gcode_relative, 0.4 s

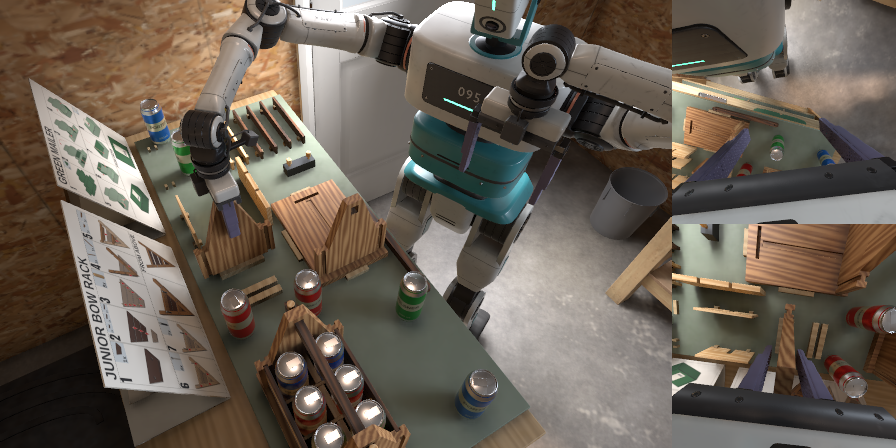R 567 -306 171, 0 0 -100, 41 91 0, 44. L 273 137 334, 0 0 -100, 0 100 0, 128. Base. Camera 945 258 967, -50 -37 -78, -60 80 0

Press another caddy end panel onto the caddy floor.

T1 G91 G1 X0.2 Y0.1 Z-37.1
